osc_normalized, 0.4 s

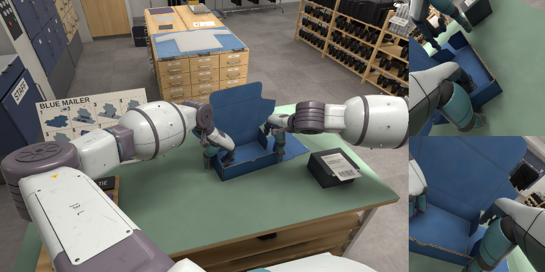R 738 -132 901, 10 0 -99, 99 -2 10, 75, tips 21 -6 153, 22 123 154, 9 55 93. L 738 91 847, 4 24 -97, -13 96 23, 41, tips 21 -26 153, 29 -85 152, 6 -90 154. Base. Camera 89 253 1535, 76 -14 -64, -21 -98 -3

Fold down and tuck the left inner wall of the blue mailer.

[0.015, -0.004, 0.002, 0.000, 0.000, 0.000, -0.16, 0.000, 0.023, 0.006, -0.006, -0.020, 0.004, 0.000, -0.003, -0.013, -0.001, -0.002, 0.002, 0.000, 0.000, 0.000, 0.03, 0.000, 0.000, 0.000, 0.010, -0.040, -0.001, -0.003, -0.004, 0.007, 0.000, 0.000, 0.000]
